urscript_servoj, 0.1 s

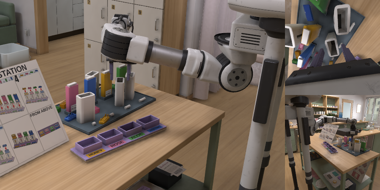R joints -31 102 92 101 -101 -86 -6, 719 -175 127, 0 0 -100, -90 -44 0, 56. Torso joints 666. Base. Camera 18 1185 702, 37 -84 -39, -91 -42 5
servoj([-0.5362, 1.7745, 1.6024, 1.7595, -1.7661, -1.5037, -0.0983])
rq_move(125)
set_torso([0.666])
set_base([0.000, 0.000, 0.0000])

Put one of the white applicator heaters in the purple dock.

servoj([-0.5345, 1.7413, 1.6304, 1.7671, -1.7279, -1.4802, -0.1048])
set_base([0.000, 0.000, -0.0002])
